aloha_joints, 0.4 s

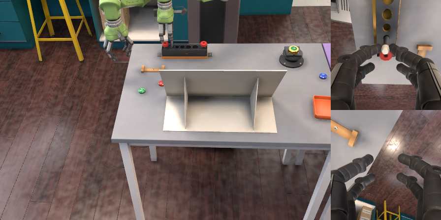R joints 14 3 60 51 116 153 151, 536 -312 960, 0 0 -100, 65 -76 0, 39, tips 18 -27 147, 18 27 147, -18 27 147, -18 -27 146. L joints -48 1 59 57 109 160 -15, 389 -139 965, 0 0 -100, 99 15 0, 8, tips 19 11 147, 18 -13 148, -18 -27 147, -18 27 146. Torso joints 744. Base. Camera 1777 244 1961, -67 -20 -71, -23 97 -6
[-0.829, 0.016, 1.030, 1.002, 1.905, 2.800, -0.256, 0.06, 0.019, 0.011, 0.147, 0.018, -0.013, 0.148, -0.018, -0.027, 0.147, -0.018, 0.027, 0.146, 0.246, 0.056, 1.046, 0.899, 2.026, 2.666, 2.644, 0.31, 0.018, -0.027, 0.147, 0.018, 0.027, 0.147, -0.018, 0.027, 0.147, -0.018, -0.027, 0.146, 0.744, 0.000, 0.000, 0.000]

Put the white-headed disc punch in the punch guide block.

[-0.830, 0.010, 1.025, 1.000, 1.942, 2.759, -0.218, 0.00, 0.019, 0.003, 0.144, 0.018, -0.002, 0.143, -0.018, -0.027, 0.146, -0.018, 0.027, 0.146, 0.246, 0.058, 1.039, 0.901, 2.029, 2.662, 2.647, 0.30, 0.018, -0.028, 0.147, 0.018, 0.027, 0.147, -0.018, 0.026, 0.147, -0.018, -0.027, 0.146, 0.745, 0.000, 0.000, 0.000]
